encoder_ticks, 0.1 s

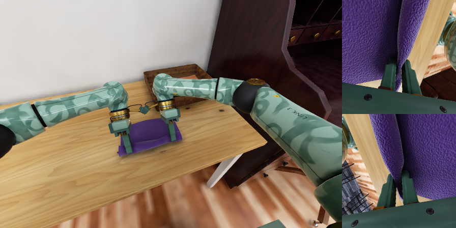R joints 95 16 -94 69 159 -130 8, 482 -97 808, -59 -3 -81, 80 5 -59, 12. L joints 97 17 -98 73 158 -119 9, 471 77 808, -59 -3 -81, -81 -4 59, 11. Torso joints 205. Base. Head -14 46. Camera 206 -20 1238, 68 -17 -72, -25 -97 0
3130,2235,974,2837,3855,573,2135,12,3155,2238,930,2875,3843,690,2152,11,205,0,0,2048,1885,2569

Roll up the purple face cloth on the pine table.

3132,2242,989,2849,3816,590,2129,22,3162,2239,935,2880,3816,700,2151,24,205,0,0,2048,1887,2569
